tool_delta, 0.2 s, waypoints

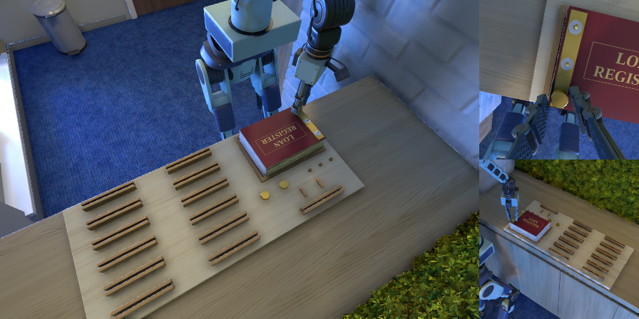R 199 575 520, 0 100 -1, -55 0 -84, 33. Base. Camera 687, 2 87 49, 100 -3 0

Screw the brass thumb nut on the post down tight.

R500500500500500446500
